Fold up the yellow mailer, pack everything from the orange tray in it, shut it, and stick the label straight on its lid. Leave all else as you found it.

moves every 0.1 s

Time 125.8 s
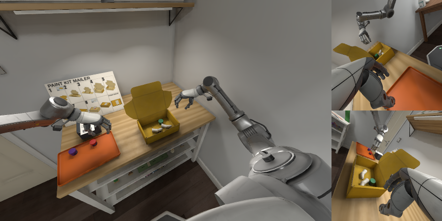C543 R529633401476597503404476511044t514521634i525581636m507581635r489581631e597611321 L406637352500600501404500471058t513486634i525412635m506412635r489411632e367549272

L440512495499504501500
L460521496499502501500
L480520497
L492511498
hold
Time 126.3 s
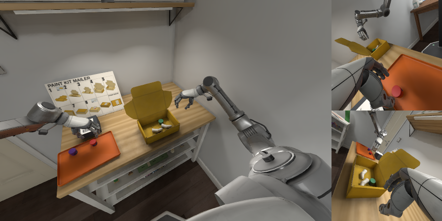C543 R529633401476597503404476511044t514521634i525581636m507581635r489581631e597611321 L391644351500600500404499474058t513486634i525412635m506412635r489411632e366557271

hold
L500502498t500499500
L500511496t501496500i500504500m500504500r500504500
L502522495t501493500i500507500m500508500r500507500
L502528495t502490500i500510500m500510500r500510500
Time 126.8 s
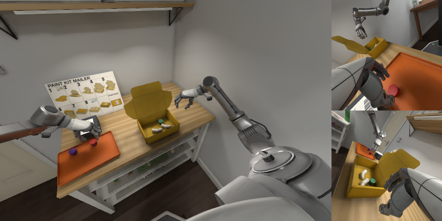C543 R529633401476597503404476511044t514521634i525581636m507581635r489581631e597611321 L392650350499600499404499474047t513481634i525417635m506418635r489417632e366560271

L502528496t502489500i500511500m500510500r500511500
L502526496t502490500i500511500m500510500r500511500
L501521497t501491500i500511500m500511500r500511500
L500512498t500499499i500501499m500501499r500504500
L500505499t500491497i499501498m500502498
